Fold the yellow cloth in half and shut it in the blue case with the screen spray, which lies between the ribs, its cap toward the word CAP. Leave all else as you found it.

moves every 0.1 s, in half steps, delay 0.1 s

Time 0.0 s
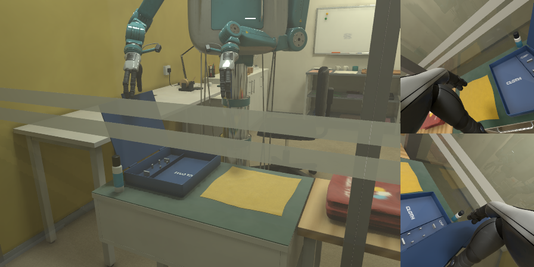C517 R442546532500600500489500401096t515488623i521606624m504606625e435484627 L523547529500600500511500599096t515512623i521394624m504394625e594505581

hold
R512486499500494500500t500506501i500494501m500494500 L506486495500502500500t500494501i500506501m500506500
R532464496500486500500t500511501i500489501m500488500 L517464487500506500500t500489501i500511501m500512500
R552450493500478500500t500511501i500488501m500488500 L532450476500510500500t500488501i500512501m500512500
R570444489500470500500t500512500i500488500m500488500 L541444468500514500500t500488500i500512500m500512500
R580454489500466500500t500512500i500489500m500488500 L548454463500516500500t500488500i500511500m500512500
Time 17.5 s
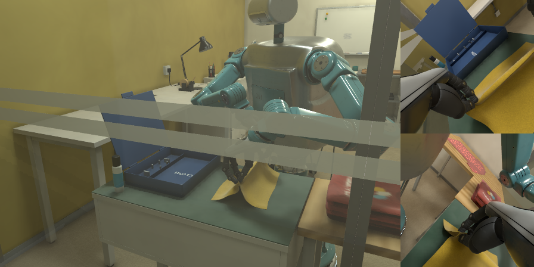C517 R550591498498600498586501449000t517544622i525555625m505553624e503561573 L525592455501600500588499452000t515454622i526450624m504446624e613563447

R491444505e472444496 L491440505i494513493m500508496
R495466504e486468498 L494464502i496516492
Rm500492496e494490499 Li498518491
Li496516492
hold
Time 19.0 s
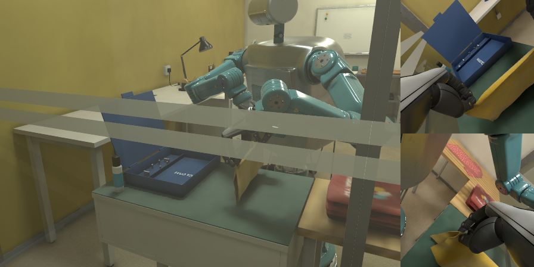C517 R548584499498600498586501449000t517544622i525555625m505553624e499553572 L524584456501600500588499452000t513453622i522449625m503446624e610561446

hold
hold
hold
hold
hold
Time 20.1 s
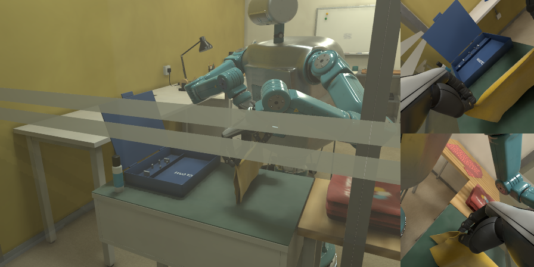C517 R548584499498600498586501449000t517544622i525555625m505553624e497552573 L524584456501600500588499452000t513453622i522449625m503446624e608562446

R430508531500502500500e452472549 L428504525498496501500
R421510535500502500500e457490556 L418506531
R415510537500502500500e465502560 L413504534500496503500
R414512539500504500500 L410508534500496503500
R415522540 L413516534497496502500
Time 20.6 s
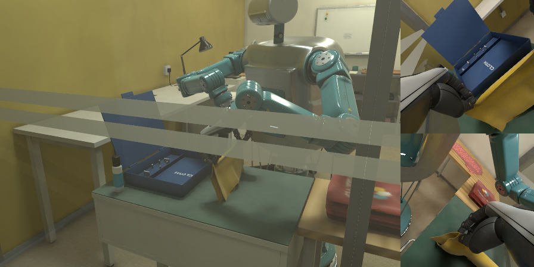C517 R529585507498600497585501447000t517544622i525555625m505553624e487549587 L504585464501600501589500455000t513453622i522449625m503446624e588565451

R420536541 L418530535
R425550540 L423544534
R431558538 L427554533
R435564537 L432560532
R435566537 L435562530
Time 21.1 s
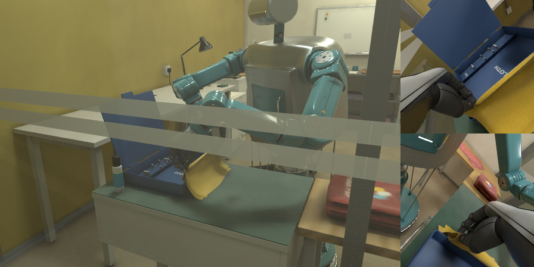C517 R509596517498600497584500446000t517544622i525554625m505553624e484555600 L484596473501600500590499456000t513453622i522449625m503446624e571568461

R432562537505500506500 L430558531
R432552540508500514500 L427548533
R437536536513500523500 L432532532
R448522530514500527500 L441516528
R460510523513500523500 L456506519
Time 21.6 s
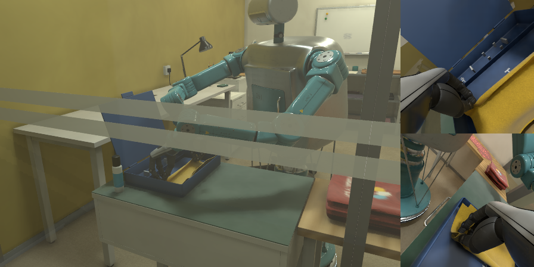C517 R491608526487599503583513446000t517544622i525554625m505553624e483555604 L467608483501600500590499456000t513453622i522449625m503446624e556566473

R473506518509500515500 L469502512
R486504511505500509500 L482500503
R495504506504500505500
L498500497
hold
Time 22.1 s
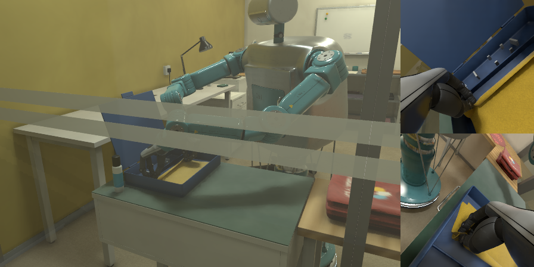C517 R486609529477597509581524447000t517544622i525554625m505553624e482553604 L461609485500600500590500456000t513453622i522449625m503446624e553564476

hold
R500500500500500500500 L500500500500500500500
hold
hold
hold
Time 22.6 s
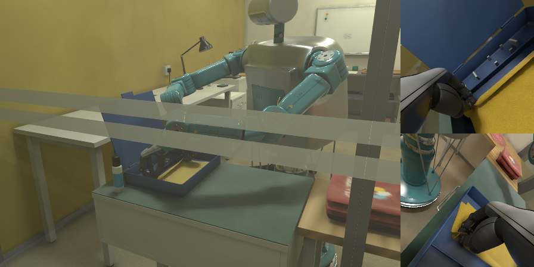C517 R486608528477597508581524447000t517544622i525554625m505553624e482553604 L461609486500600500590500456000t513453622i522450624m503446624e553564476

R500500500 L500500500i498516492
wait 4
Rt501518491i495486493m500495497 Lt506482491i499513494m501506497
Rt500503498i496497498m499504500 Lt504498498i500500499m501497500
Rt499485502i497511500m499513501 Lt503518502i500485501m501487501
Rt499478503i499516501m500513501 Lt503524503i500480502m501487500
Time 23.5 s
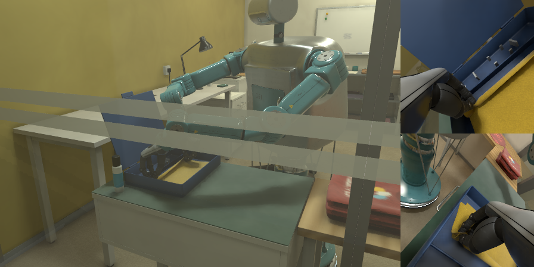C517 R486608528477597509581524447000t516544621i523556625m504556624e482553604 L461609486500600500590500456000t512454622i521448624m504443625e553564476

Rt500477503i498517501m500515501 Lt502523502i500481501m500486500
Rt499488501i499509500m500509500 Lt500512501m500492500
Rt500496500m500505500 Li500497500
Rm500501500
Ri500499500 Lm500499501
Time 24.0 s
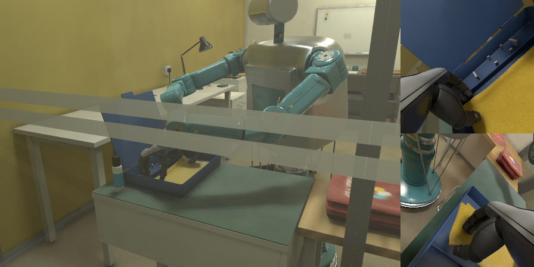C517 R486608528477597509581524447037t515521624i521572625m504572625e482553604 L461609486500600500590500456036t515479625i521428626m504429625e553564476

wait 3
R495502504501500502500 L499500498
R490504510502500506500 L499500496
R484504515505500509500 L498498494
R481500515506500511500 L498496497
R481496515506500511500 L499494498
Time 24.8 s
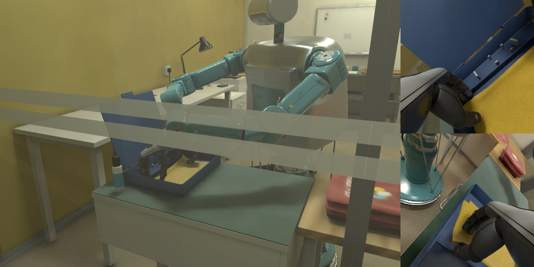C517 R483609531472595511580529448036t515521624i521571625m504572625e482552605 L461608485500600500590500456036t515479625i521428626m504428626e552563476

R481494512506500511500 L500492500
R494484502502500503500 L502482499
R517470489495500491500 L503470498
R531452481493500485500 L509454495
R536436478492500486500 L517438492
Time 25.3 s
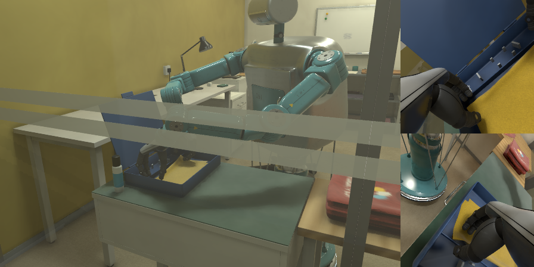C517 R483604531471595512580530448036t515521624i521571625m504572625e481550605 L461603485500600500590500456036t515479625i521428626m504428626e553562474

R533430480495500491500 L521432489
R526434485 L521434489
R520452490e496472488 L517452492
L509478495
R502496499
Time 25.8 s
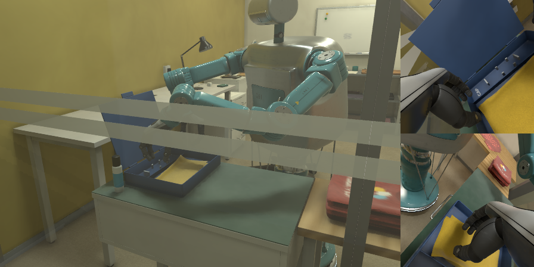C517 R490589527476597509581525447036t515521624i521571625m504572625e480544602 L466588482500600500590500456036t515479625i521428626m504428626e555559469

hold
L500500500
hold
Lt500503501i500495501m500504498
Lt500513502i498484502m500517486
Lt500525500i496473500m501527469
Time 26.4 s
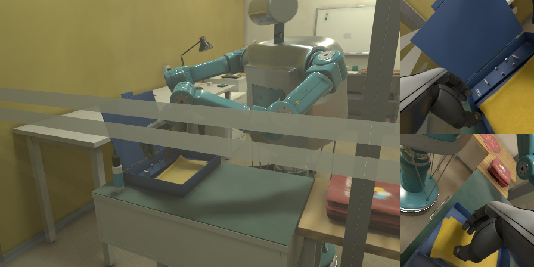C517 R490589527477597509581525447036t515521624i521571625m504572625e480544602 L466588482500600500590500456038t515481625i521425627m504431624e555559469

Lt501527498i495474497m502523460
Lt500521497i496483496m501510469
Lt500511497m501502481
Lm500500491
hold
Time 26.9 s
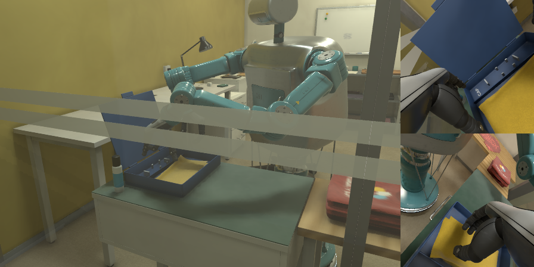C517 R490589527477597509581525447036t515521624i521571625m504572625e480544602 L466588482500600500590500456071t515512623i515395624m506457578e555559469

R500500503 L498500501498500501500t500494502i500503501m500500498
R497498515 L496500501493504508500t500488502i500508502
R495498529 L491498502487508513500t500486501i500511501
R492498542 L488498504481510517500t500490500i500513501
R489496549 L485498504477512520500t500492499i500511499
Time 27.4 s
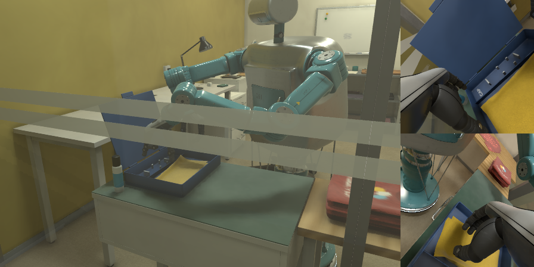C517 R489588531477597509581525447036t515521624i521571625m504572625e479544608 L465588482494600493588502453053t515499625i515405626m506457575e556561469

R489496551 L484500505475514524500t500490500i500511500
R489496554 L484498505475514524500t500496500i500503500
R489496554 L484500505475512524500t501485499i501512500m500500497
R489496554 L484500505475514524500t500498500i500503500m500500499
R490496553 L484500502474514522500t500494499i500508499
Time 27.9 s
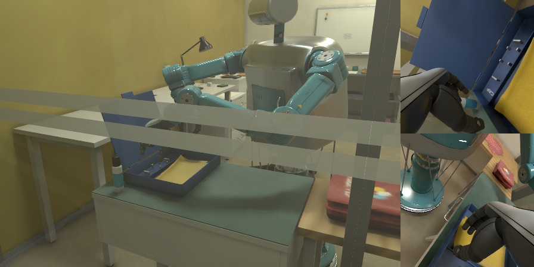C517 R486587545477597509581525447036t515521624i521571625m504572625e478545622 L460587483471592473581508441032t515485624i516421626m506457573e559564468

R490496553 L484500502474514522500t500504500i500497500m500500502
R489498554 L485500504475514524500i500497500m500500501
R489498554e505490552 L485502504475514524500
R490496553 L484502502475514524500
R489496551 L481500502475512524500
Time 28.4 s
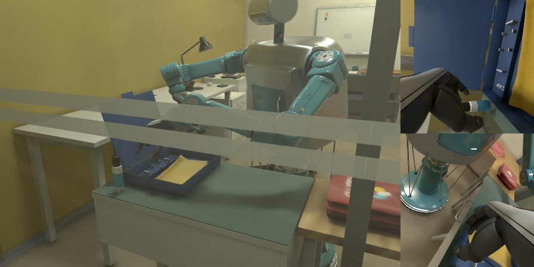C517 R484587560476597509581525447036t515521624i521571625m504572625e479543636 L455587483449575459570509429035t515487624i515419625m506457574e562568468

R487496553 L484502502474512522500
R489496554 L484502502473514524500
R489496554 L483502501474514525500
R490496553 L483502501475514524500
R491496550 L484504502477514523500
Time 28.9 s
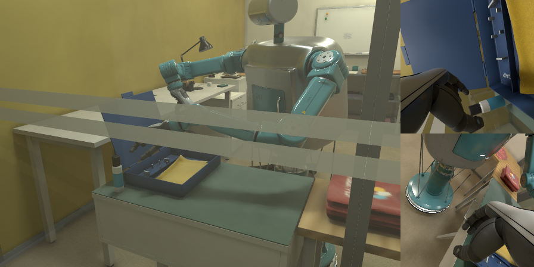C517 R481585572477597509581525447036t515521624i521571625m504572625e482542646 L450586483431554452560506420035t515488624i515419625m506457574e564570468

R490498546 L486502501477512520500
R491498537 L487502500482510516500
R494498528 L490502500487508513500
R497500515
R499500506 L500500500
